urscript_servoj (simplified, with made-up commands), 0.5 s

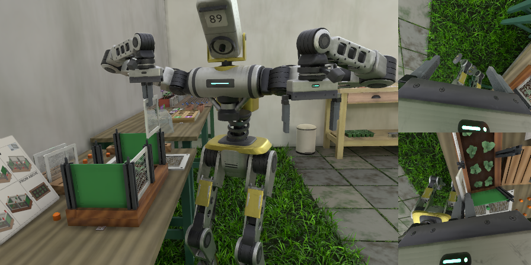R joints 125 56 -95 125 -60 98 49, 311 -194 338, 1 0 -100, 38 -92 0, 4. L joints 112 80 -92 115 -78 106 -113, 350 361 292, 0 0 -100, 50 -87 0, 110. Torso joints 396. Base. Camera 1095 456 457, -85 -48 -23, -48 87 -5
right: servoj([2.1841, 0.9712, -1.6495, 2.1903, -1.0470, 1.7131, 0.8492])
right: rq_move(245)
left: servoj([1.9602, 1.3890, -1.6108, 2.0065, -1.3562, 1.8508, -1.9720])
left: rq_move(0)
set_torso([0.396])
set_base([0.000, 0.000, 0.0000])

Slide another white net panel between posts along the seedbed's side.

right: servoj([2.1572, 0.9850, -1.7010, 2.2291, -1.0951, 1.6577, 0.8414])
right: rq_move(254)
set_base([0.000, 0.000, 0.0003])
